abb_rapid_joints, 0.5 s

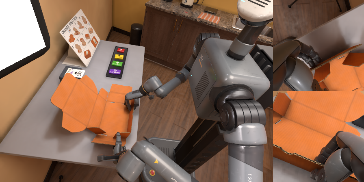R joints -11 28 -48 125 -13 -62 65, 407 -47 32, 4 30 -95, 100 -6 3, 0, tips 16 29 122, 23 42 122, 6 45 122, -13 47 120. L joints -12 56 -1 130 81 -75 130, 442 221 138, 21 -93 -30, 2 -31 95, 64, tips 16 -6 124, 27 -87 125, 6 -87 125, -16 -87 121. Torso joints 713. Base. Camera 417 525 804, -4 -69 -73, -99 -7 12
T_ROB_R: MoveAbsJ [-10.5,28.4,-47.6,125.2,-13.5,-62.1,65.2], vmax, fine, tool0;
T_ROB_R: g_MoveTo 0.0;
T_ROB_R: Set_thumb [15.9,29.4,122.1];
T_ROB_R: Set_index [23.0,41.8,121.6];
T_ROB_R: Set_middle [5.6,44.9,122.3];
T_ROB_R: Set_ring [-12.6,47.2,119.7];
T_ROB_L: MoveAbsJ [-11.7,56.1,-0.7,129.5,80.8,-75.3,129.8], vmax, fine, tool0;
T_ROB_L: g_MoveTo 64.0;
T_ROB_L: Set_thumb [16.4,-6.5,123.8];
T_ROB_L: Set_index [27.2,-87.0,124.9];
T_ROB_L: Set_middle [5.6,-86.9,124.5];
T_ROB_L: Set_ring [-16.2,-87.0,121.3];
Set_torso [713.1];
Set_base [0.0,0.0,0.0];

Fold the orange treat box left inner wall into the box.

T_ROB_R: MoveAbsJ [-10.5,28.2,-47.6,124.4,-13.5,-61.5,65.2], vmax, fine, tool0;
T_ROB_R: Set_thumb [20.8,60.3,109.1];
T_ROB_R: Set_index [22.0,27.4,113.5];
T_ROB_R: Set_middle [5.6,37.9,118.5];
T_ROB_R: Set_ring [-12.6,44.3,118.2];
T_ROB_L: MoveAbsJ [-17.0,53.0,1.2,128.5,79.9,-67.4,108.1], vmax, fine, tool0;
T_ROB_L: g_MoveTo 96.0;
T_ROB_L: Set_thumb [17.3,12.7,122.0];
T_ROB_L: Set_index [29.0,-106.1,123.5];
T_ROB_L: Set_middle [5.6,-111.4,124.2];
T_ROB_L: Set_ring [-18.5,-108.8,120.3];
Set_base [-0.2,0.0,0.0];
